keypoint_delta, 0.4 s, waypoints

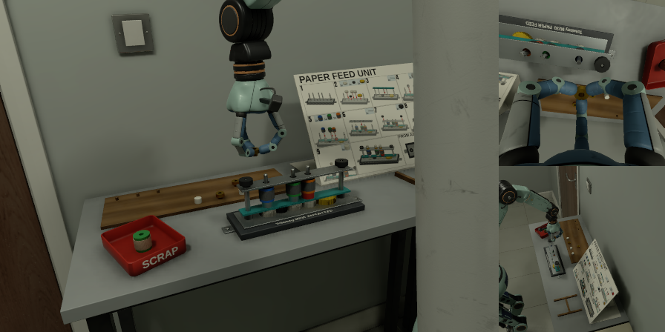R -4 216 675, 0 100 1, -100 0 4, 16, tips 0 -16 132, 13 8 132, -14 8 132. Base. Camera 357, -2 34 94, 100 7 0

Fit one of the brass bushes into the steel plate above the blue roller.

R518520476487500498516500497t500504498i495496496m506497497
